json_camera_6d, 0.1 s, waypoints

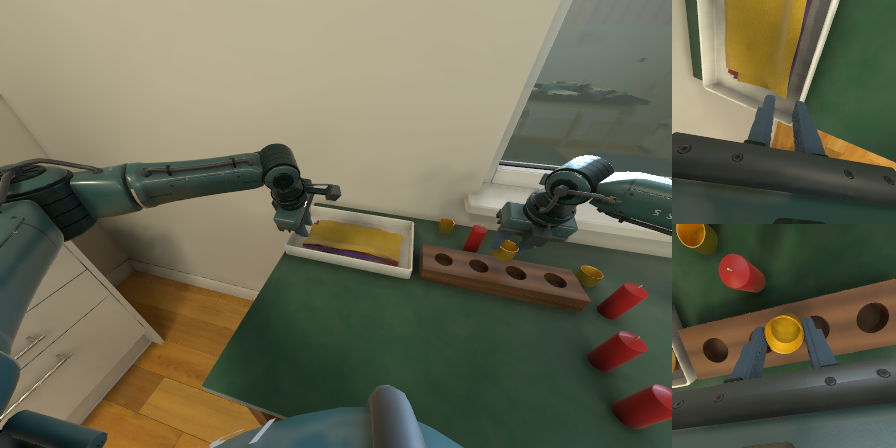R 389 50 545, 7 56 82, 96 18 -21, 40. L -74 8 587, 11 50 86, -25 85 -46, 21. Base. Camera 481, 0 -78 -62
{"right": {"position": [0.389, 0.050, 0.545], "rotation": [0.267, -0.808, 0.525, 0.961, 0.181, -0.209], "gripper": 0.040}, "left": {"position": [-0.074, 0.008, 0.587], "rotation": [0.963, 0.162, -0.213, -0.246, 0.853, -0.461], "gripper": 0.021}, "base": [0.000, 0.000, 0.000]}

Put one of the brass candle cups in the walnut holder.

{"right": {"position": [0.354, 0.055, 0.544], "rotation": [0.265, -0.814, 0.518, 0.961, 0.181, -0.207], "gripper": 0.033}, "left": {"position": [-0.074, 0.008, 0.587], "rotation": [0.963, 0.162, -0.214, -0.246, 0.853, -0.460], "gripper": 0.021}, "base": [0.000, -0.001, 0.000]}
